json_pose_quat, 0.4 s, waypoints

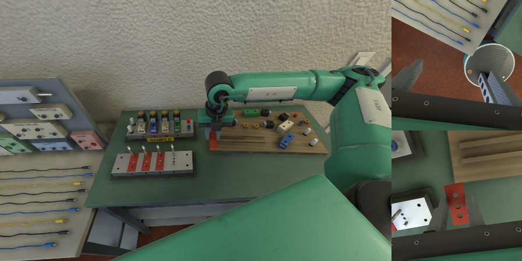R 445 -211 116, 0 -1 -100, -32 -95 1, 29. L 383 448 290, 0 0 -100, 0 -100 0, 110. Base. Head -20 49. Camera 127 -26 560, 62 -23 -75, -34 -94 0
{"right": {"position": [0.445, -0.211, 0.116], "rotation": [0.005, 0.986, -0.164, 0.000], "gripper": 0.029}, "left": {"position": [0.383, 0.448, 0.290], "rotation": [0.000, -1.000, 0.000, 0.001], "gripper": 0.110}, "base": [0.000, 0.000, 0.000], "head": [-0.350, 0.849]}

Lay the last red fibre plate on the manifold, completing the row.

{"right": {"position": [0.451, -0.052, 0.137], "rotation": [0.001, 0.989, -0.147, 0.001], "gripper": 0.019}, "left": {"position": [0.382, 0.449, 0.289]}}
